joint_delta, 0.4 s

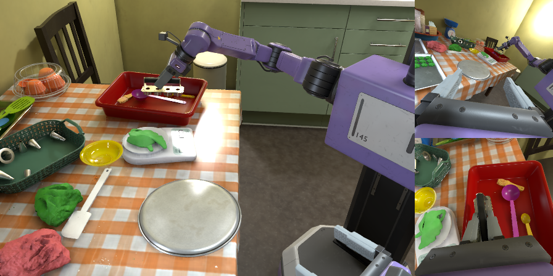R joints 114 120 88 113 36 94 5, 363 -674 133, 47 -43 -77, -69 -73 0, 19. L joints 129 37 28 84 64 -82 98, 565 115 190, -2 -99 -13, -98 0 18, 94. Torso joints 554. Camera 969 287 712, -53 -62 -58, -76 64 1

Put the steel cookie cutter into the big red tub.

R505548395500497371560481 L501500500500500500500500
